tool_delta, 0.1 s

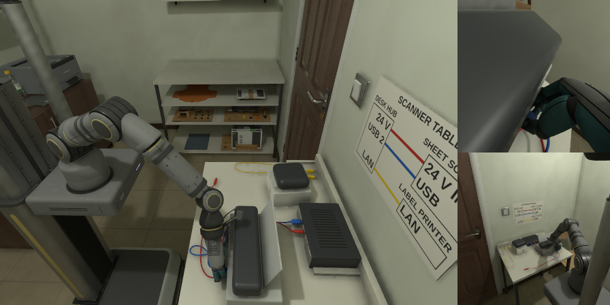R -33 678 358, 13 99 6, -6 7 -100, 11, tips 11 28 104, 20 52 105, 4 53 105. Base. Camera 1494, -1 59 81, 100 2 0

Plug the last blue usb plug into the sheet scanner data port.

R497499500501500500489t508524489i498488495m500488494 B500500500
